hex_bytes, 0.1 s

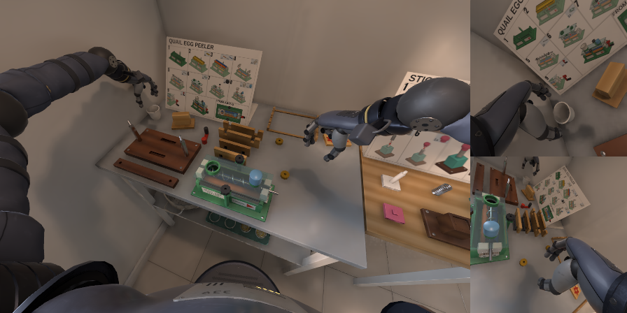R 217 348 294, 1 100 0, -48 0 88, 45, tips 15 17 124, 24 76 126, 6 76 125, -10 40 66, -22 39 59. L -367 433 641, -13 99 4, -34 0 -94, 71, tips 15 -4 125, 24 -89 126, 6 -89 125, -10 -40 66, -21 -39 59. Base. Head 6 52. Camera 542, 0 79 61, 100 0 0

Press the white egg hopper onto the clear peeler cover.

8008008008008008008868008008008008008008008008008008008008008008007F87F58118017FE813438800800800800800800800800800800800800800800800800800800800800
